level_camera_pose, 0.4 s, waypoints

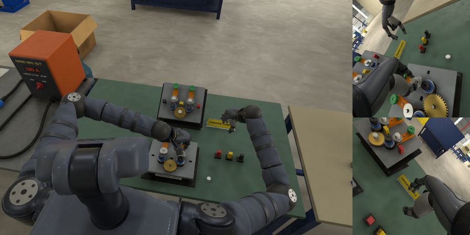R 283 805 682, 0 100 0, -20 0 98, 48, tips 15 15 124, 24 78 126, 6 78 125, -10 40 65, -21 39 59. L 58 824 551, 0 100 0, -81 0 -59, 5, tips 15 -32 124, 16 -59 125, 7 -45 63, -10 -43 56, -22 -41 51. Base. Camera 938, 3 74 67, 100 -4 0
R571701420500600500480500598048t500500500i500500500m500500500r500500500l500500500 L514706388500600500419500441005t500500500i500500500m500500500r500500500l500500500 B500500500

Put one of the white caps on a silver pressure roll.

Rt500499500i499500499 L515707388499600500419500441000t501487496i502512496
